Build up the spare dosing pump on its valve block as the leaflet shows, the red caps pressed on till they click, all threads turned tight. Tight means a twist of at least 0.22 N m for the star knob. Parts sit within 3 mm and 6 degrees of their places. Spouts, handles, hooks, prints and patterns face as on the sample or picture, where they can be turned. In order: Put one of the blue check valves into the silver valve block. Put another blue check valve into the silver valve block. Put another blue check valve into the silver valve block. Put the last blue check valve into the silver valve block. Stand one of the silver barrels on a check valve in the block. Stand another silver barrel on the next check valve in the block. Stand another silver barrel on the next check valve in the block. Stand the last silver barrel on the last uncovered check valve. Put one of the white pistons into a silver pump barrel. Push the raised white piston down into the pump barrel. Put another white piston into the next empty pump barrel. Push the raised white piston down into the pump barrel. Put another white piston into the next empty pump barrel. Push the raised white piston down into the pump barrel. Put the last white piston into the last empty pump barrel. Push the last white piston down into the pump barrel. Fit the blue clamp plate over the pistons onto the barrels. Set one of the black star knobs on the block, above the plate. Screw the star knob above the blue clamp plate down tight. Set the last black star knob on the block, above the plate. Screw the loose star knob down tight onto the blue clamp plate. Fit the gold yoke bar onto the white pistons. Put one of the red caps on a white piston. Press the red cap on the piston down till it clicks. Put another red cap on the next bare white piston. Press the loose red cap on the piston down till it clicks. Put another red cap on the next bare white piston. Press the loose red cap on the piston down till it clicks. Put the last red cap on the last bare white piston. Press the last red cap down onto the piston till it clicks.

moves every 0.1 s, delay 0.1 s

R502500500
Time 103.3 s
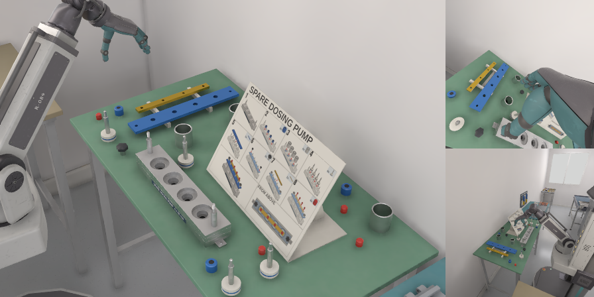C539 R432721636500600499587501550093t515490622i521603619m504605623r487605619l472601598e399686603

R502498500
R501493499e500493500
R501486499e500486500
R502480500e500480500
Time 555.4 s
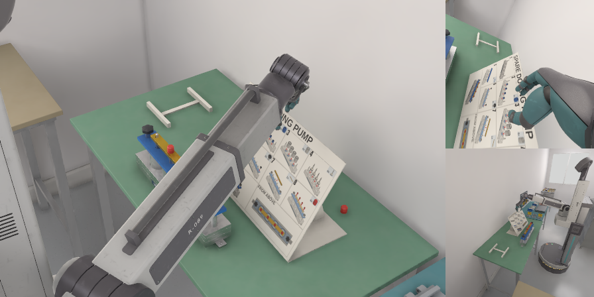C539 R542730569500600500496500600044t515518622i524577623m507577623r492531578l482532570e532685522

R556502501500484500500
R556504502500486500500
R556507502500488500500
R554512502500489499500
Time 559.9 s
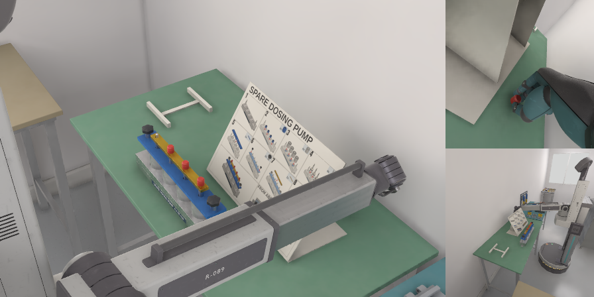C539 R585797560500600500448500585009t515535621i524561623m506557622r492529569l484530559e584743524

R507471512500498500500t502517493r500500496l500500498
R509461513
R508454511501500501500
R504448506501502501500r500500497l500501500
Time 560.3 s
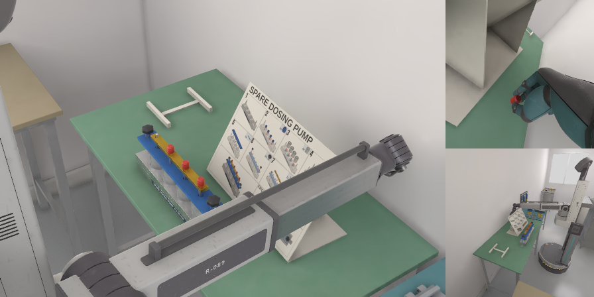C539 R588782566500600501446499584009t515535621i524561623m506557622r492529566l483530557e587729529

R499446501501503501500t502519492i497488497
R494447497501504500500t503520491m500493497
R489448494500505500500t503523489i497486495m500492496
R484450491500507500500t504525488i497484495m499490495
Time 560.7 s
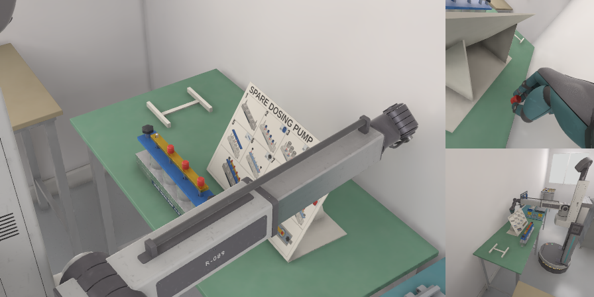C539 R586758565500600501452499587009t515536621i524561623m506557622r492528564l483531557e583709527

R481451489501509501500
R477454487501510501500
R474456485501511501500t503523489
R471458484501513500500
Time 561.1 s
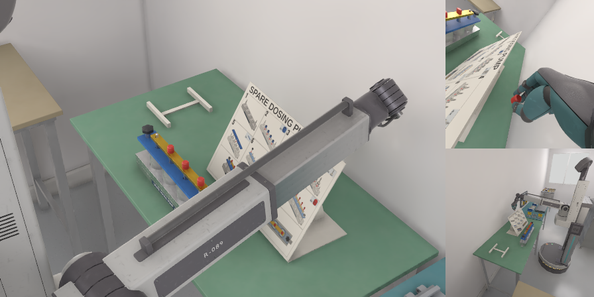C539 R576738560500600503465497594008t515536621i524562623m505557621r492528564l483531557e570692518

R468460484501515500500
R466466486500517501500
R464471489500518501500
R463478492501518501500
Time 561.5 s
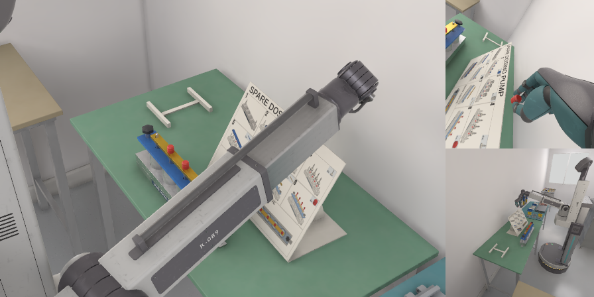C539 R563724555500600503486497599008t515536621i523562623m505557621r492528564l483531557e555682511

R462485495501519500500
R462493500501519500500
R462499504501518500500i497482494m501491496
R461504507501518500500
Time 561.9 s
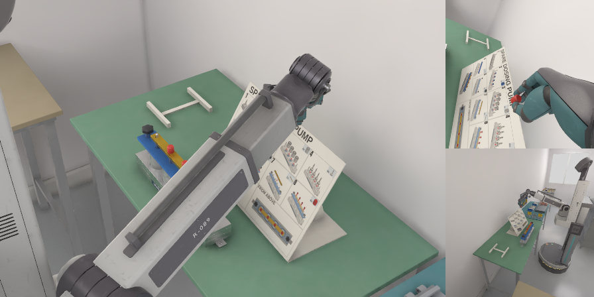C539 R546719554502600504515495599008t515536621i523562623m505557621r492528564l483531557e532677506

R459509509501518500500
R459514512500518501500
R459518516500518501500
R458521518501518500500
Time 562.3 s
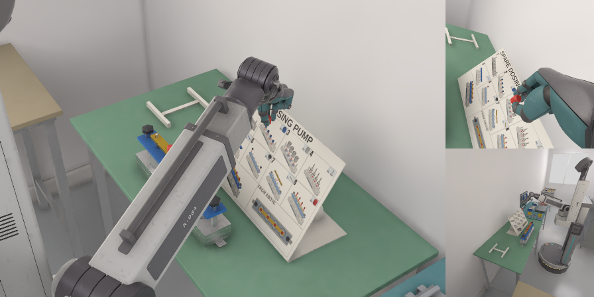C539 R528723559503600504541495591008t515536621i523562623m506557622r492528564l483531557e509681508

R458523519501518500500
R459525521501517500500
R460527522500516500500
R461527523500515500500
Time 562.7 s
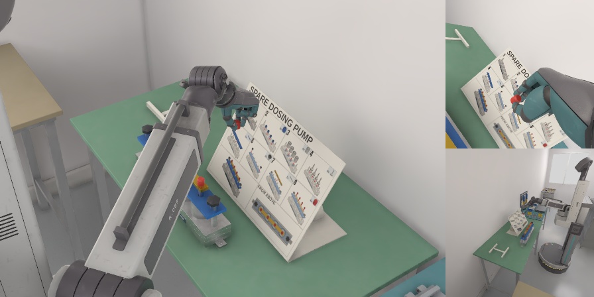C539 R507735569505600504566494575008t515536621i523562623m506557622r492528564l483531557e482692520

R461527523501514500500
R461526524501514501500t502523489m499492496
R462526524500513501500
R461525525500512500500
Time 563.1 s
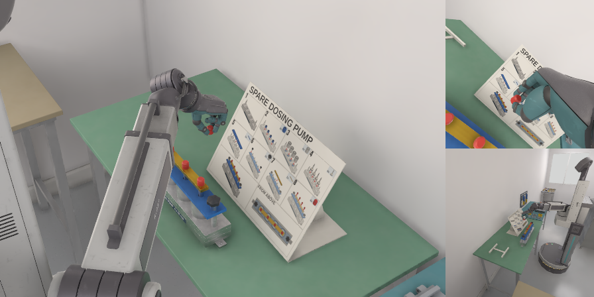C539 R490747579506600503580493560008t514536621i523561623m506557622r492528564l483531557e464702533

R460524525500511500500
R460521525500509500500
R459517525501508500500
R461511523501506500500
